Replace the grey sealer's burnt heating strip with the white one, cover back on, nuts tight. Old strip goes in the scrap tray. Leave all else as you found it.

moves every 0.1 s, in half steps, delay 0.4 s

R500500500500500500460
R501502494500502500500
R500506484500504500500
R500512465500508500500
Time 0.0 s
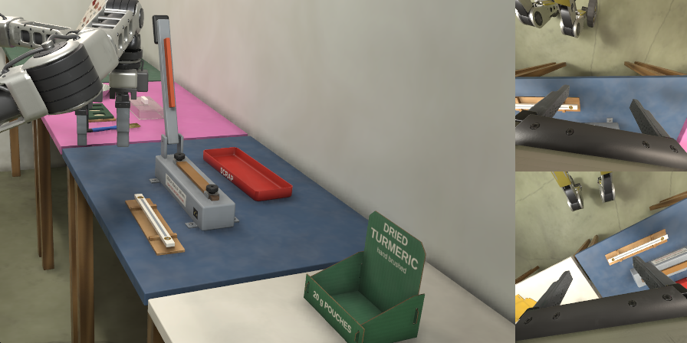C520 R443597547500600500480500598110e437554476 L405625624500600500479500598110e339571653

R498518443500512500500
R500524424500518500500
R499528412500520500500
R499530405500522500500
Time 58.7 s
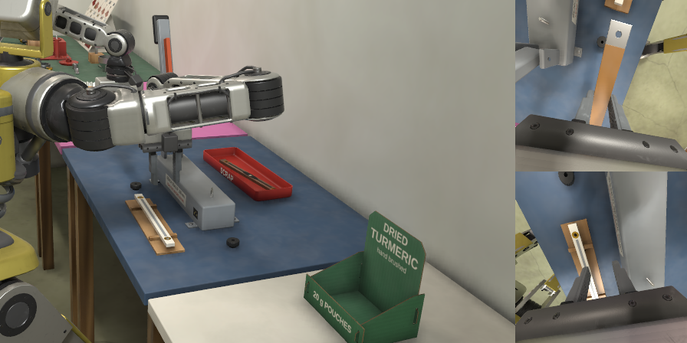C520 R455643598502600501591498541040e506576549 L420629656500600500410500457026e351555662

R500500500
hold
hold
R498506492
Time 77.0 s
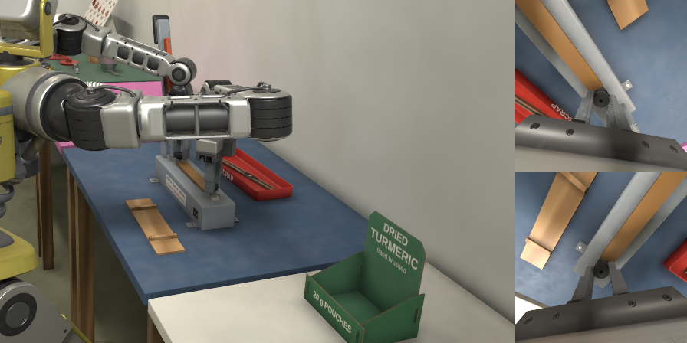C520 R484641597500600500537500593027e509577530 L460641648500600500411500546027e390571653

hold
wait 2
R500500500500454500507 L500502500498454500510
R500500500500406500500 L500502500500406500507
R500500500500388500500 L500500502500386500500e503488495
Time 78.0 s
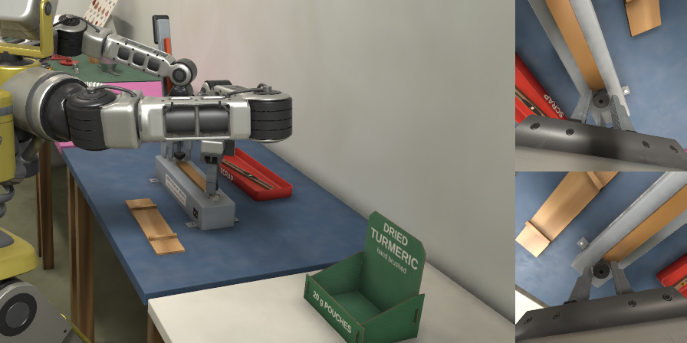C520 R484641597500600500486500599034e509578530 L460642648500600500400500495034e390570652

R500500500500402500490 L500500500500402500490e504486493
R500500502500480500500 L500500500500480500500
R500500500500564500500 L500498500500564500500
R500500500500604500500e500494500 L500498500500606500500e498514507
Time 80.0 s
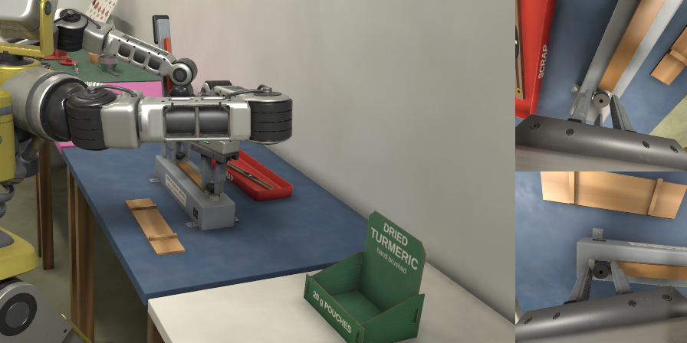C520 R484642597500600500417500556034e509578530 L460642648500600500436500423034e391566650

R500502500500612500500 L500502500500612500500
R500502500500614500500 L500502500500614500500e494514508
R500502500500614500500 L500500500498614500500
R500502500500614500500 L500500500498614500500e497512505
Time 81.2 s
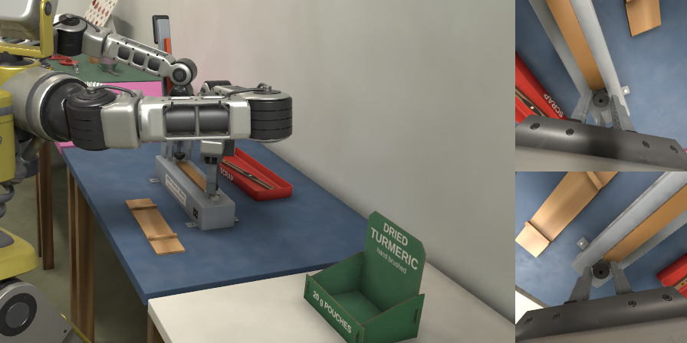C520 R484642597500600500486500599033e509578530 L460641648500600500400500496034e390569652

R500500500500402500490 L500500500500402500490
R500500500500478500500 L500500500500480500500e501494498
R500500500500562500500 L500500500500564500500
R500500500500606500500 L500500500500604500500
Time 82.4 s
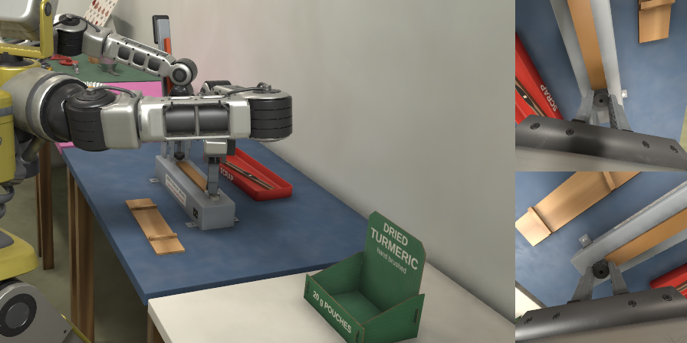C520 R484642597500600500510500600027e509577530 L460642648500600500402500520027e390571652

R500500500500388500500 L500500500500388500500e502484493
R500500500500386500500 L500500500500386500500
R500500500500386500500e500498502 L500500500500386500500e506482490
R500500500500388500500 L500500500500386500500
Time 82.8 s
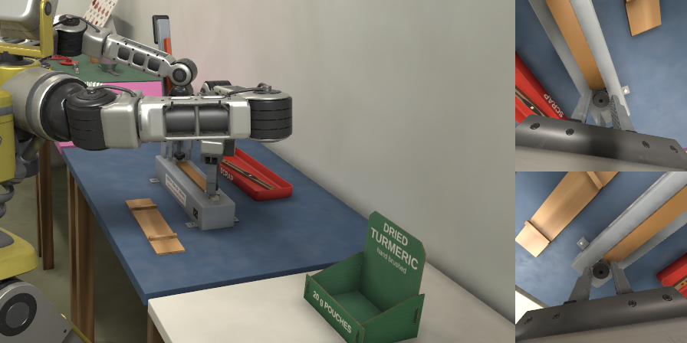C520 R484642597500600500486500599034e509578530 L460642648500600500400500496034e390570652

R500500500500402500490 L500500500500402500490
R500500500500480500500 L500500500500480500500
R500500500500564500500 L500500500500564500500e497504503
R500500500500604500500 L500500500500606498500
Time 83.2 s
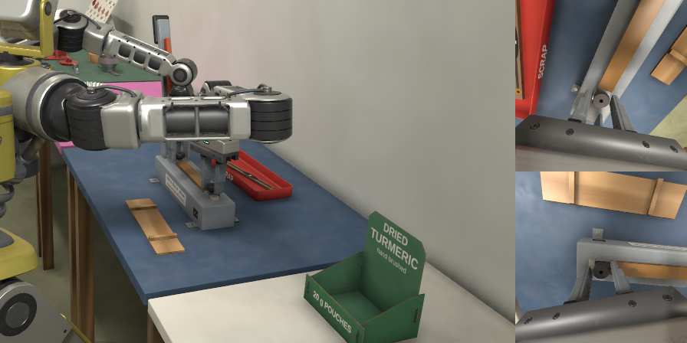C520 R484642597500600500417500556034e509578530 L460642648500600500436500423034e391567650

R500500500500612500500e499490502 L500500500500614500500
R500500500500614500500 L500500500500614500500
R500500500500614500500 L500500500500612500500e499510504
R500500500500614500500 L500500500500612500500
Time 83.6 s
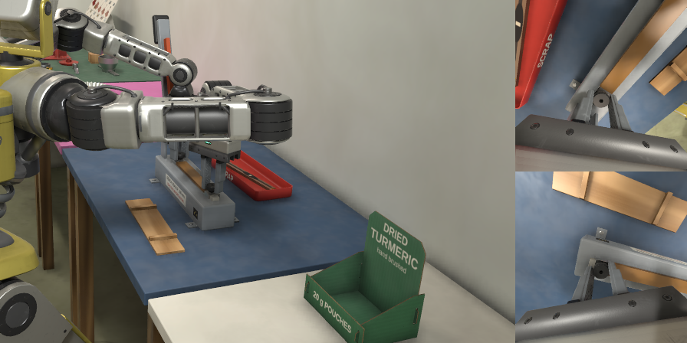C520 R484642597500600500425500566026e509579530 L460642648500600500427500432027e391567651

R500500500500606500500 L500500500500606500500
R500500500500566500500 L500500500500568500500
R500500500500524500500
hold
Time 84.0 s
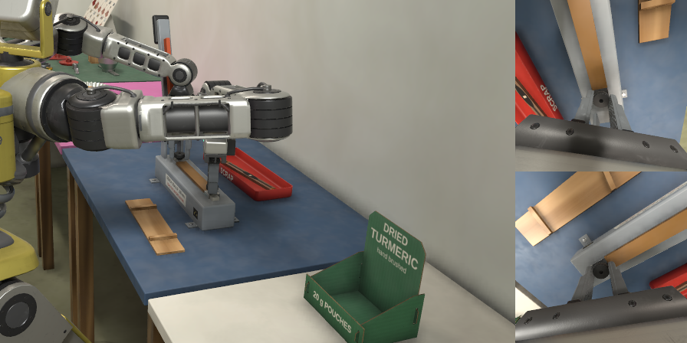C520 R484642597500600500510500600026e509577530 L460642648500600500402500519027e390570652

hold
R500500500500454500507 L500500500500454500510e501488496
R500500500500408500500 L500500500500408500507
R500500500500388500500 L500500500500388500500
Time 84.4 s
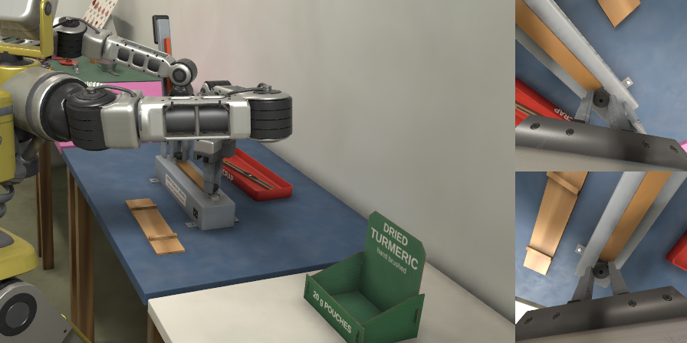C520 R484642597500600500538500592026e509578530 L460642648500600500412500547027e390572653

R500500500500388500500e500498502 L500500500500386500500e502486493
R500500500498388500500 L500500500500386500500
R500500500500386500500 L500498500500388500500
R500500500500386500500 L500500500500388500500e504486493
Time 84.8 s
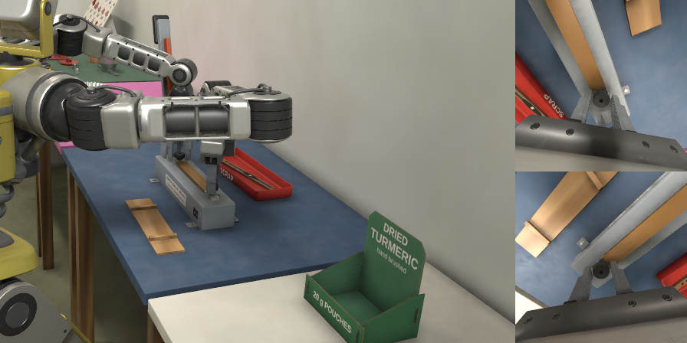C520 R484642597500600501486499599033e509578530 L460642648500600500400500496034e390570652

R500500500500402500490 L500500500500402500490
R500500500500480500500 L500500500500480500500
R500500500500564500500e500494502 L500500500500564498500e497506505
R500500500500604500500 L500500500500604498500
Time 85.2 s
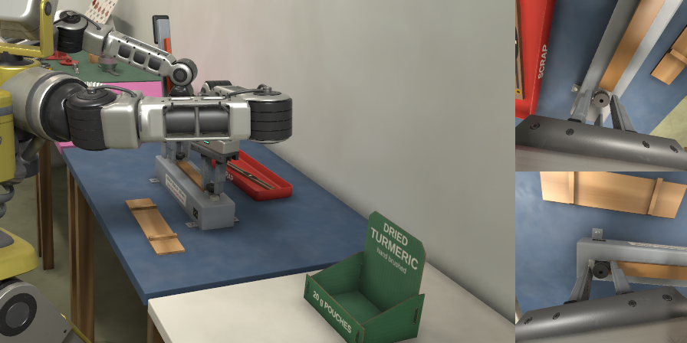C520 R484642597500600500417500556033e509578530 L460642648500600500436500423034e391567651

R500500500500612500500 L500500500500612500500
R500500500500614500500 L500500500500614500500e498516507
R500500500500614500500 L500500500500614500500
R500500500500614500500e499494502 L500500500500612500500e499512504
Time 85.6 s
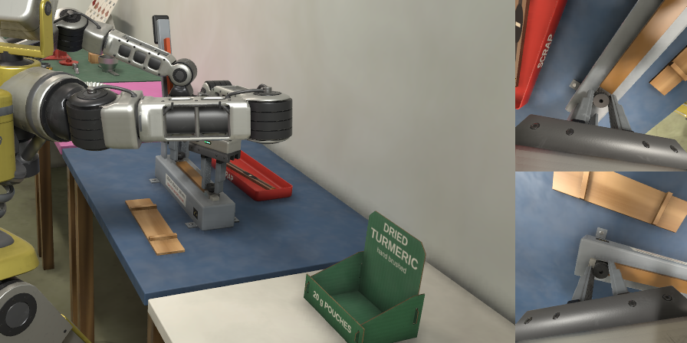C520 R484642597500600500432500574026e509578530 L460642648500600500420500440027e390568651

R500500500500598500507 L500500500500598500510
R500500500500520500500 L500500500500520500507
R500500500500436500500 L500500500500436500500e501488496
R500500500500396500500 L500500500500396500500
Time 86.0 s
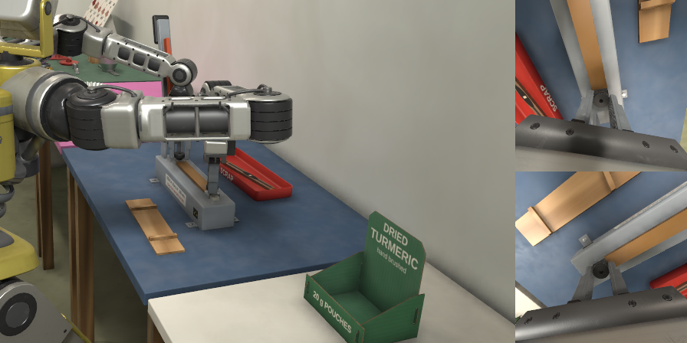C520 R484642597500600500510500600026e509578530 L460642648500600500402500519027e390571653

R500500500500388500500 L500498500500388500500
R500500500500386500500e500498502 L500500500500386500500e502486493
R500502500500386500500 L500500500500386500500
R500500500500388500500 L500500498500388500500
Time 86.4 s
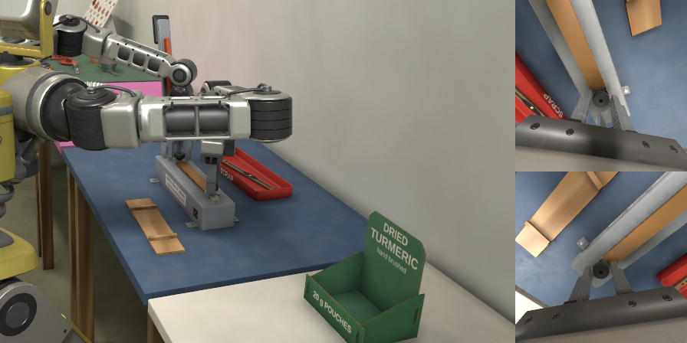C520 R484642597500600500486500599033e509578530 L460642648500600500400500496034e390570652

R500500500500402500490 L500500500500402500490e504482491
R500500500500480500500 L500500500500480500500
R500500500500564500500e500496500 L500498500500564500500
R500500500500604500500 L500498500500606500500
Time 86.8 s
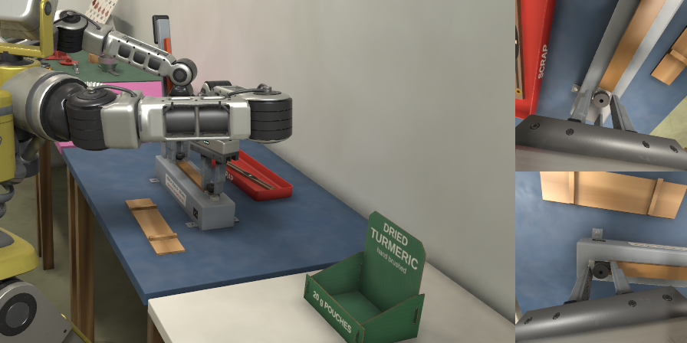C520 R484642597500600500417500556033e509578530 L460642648500600500436500423034e390567651

R500500500500612500500 L500500500500612500500
R500500500500614500500e499496502 L500500500500612500500e496516507
R500500500500614500500 L500500500500614500500
R500500500500614500500 L500498500500614500500e497510505
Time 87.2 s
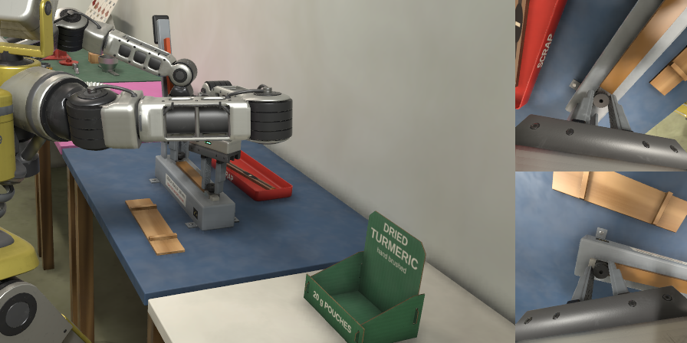C520 R484642597500600500432500574027e509578530 L460642648500600500420500440027e391568651

R500500500500598500510 L500498500498598500507
R500500500500520500507 L500498500498520500500
R500500500500436500500 L500500500500436500500e501490496
R500500500500396500500e500500500 L500502500500396500500
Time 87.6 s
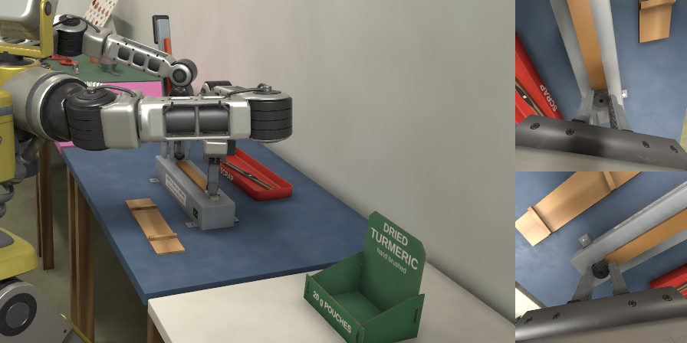C520 R484642597500600500510500600027e509578530 L460642648500600500402500520027e390571653

R500500500500388500500 L500500498500388500500
R500500500500386500500 L500500500500386500500
R500502500500386500500e500498502 L500500500500386500500e504486493
R500500500500388500500 L500500500500388500500
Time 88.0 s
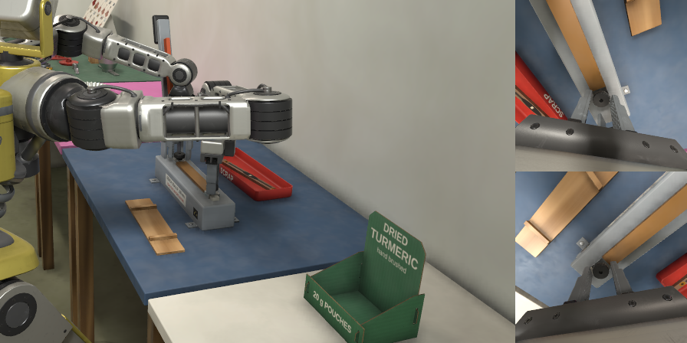C520 R484642597500600500486500599034e509578530 L460642648500600500400500496034e390570652

R500498500500402498490 L500498500500402500490
R500500500500480500500 L500500500500480500500e501496498
R500500500500564500500 L500500500500564500500
R500500500500604500500 L500500500500604500500
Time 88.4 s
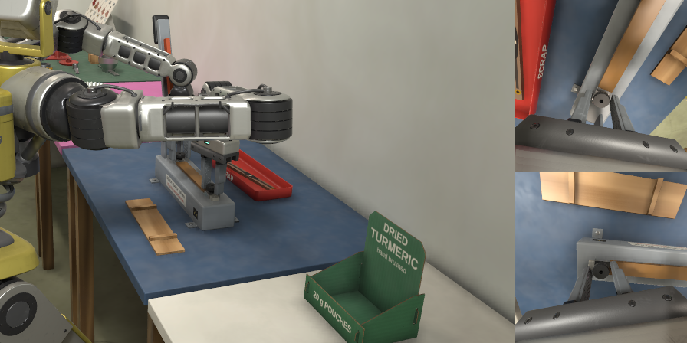C520 R484642597500600500417499556034e509578530 L460642648500600500436500423034e391567651

R500500500500612500500e499494502 L500500500500612500500e497512505
R500500500500614500500 L500500500500614500500
R500500500500614500500 L500500500500614500500
R500500500500612500500 L500500500500614500500e499510504
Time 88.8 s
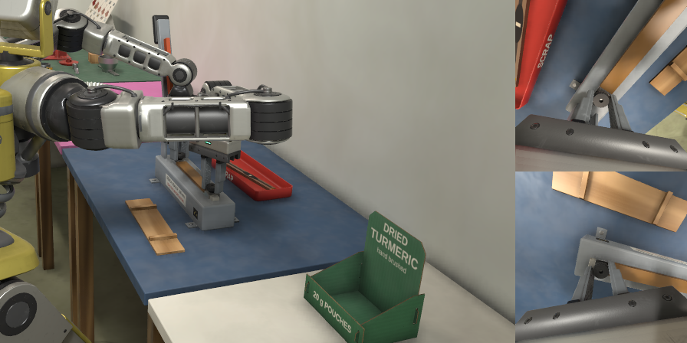C520 R484642597500600500432500574026e509579530 L460642648500600500420500440027e390568652

R500500500500598500507 L500500500500598500510
R500500500500522500500 L500500500500520500507
R500500500500436500500e500498500 L500500500500436500500
R500502500500394500500 L500500500500394500500
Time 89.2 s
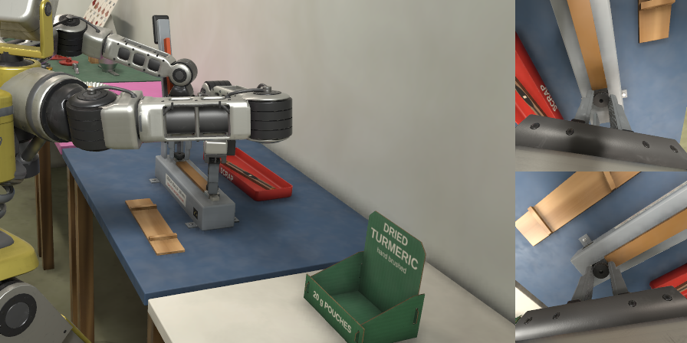C520 R484642597500600500509500600026e509578530 L460642648500600500402500520027e390571652

R500500500500388500500 L500500500500388500500e501484494
R500500500500388500500 L500502500500388500500
R500500500500386500500e499496502 L500500500500386500500
R500500500500386500500 L500498500500386500500
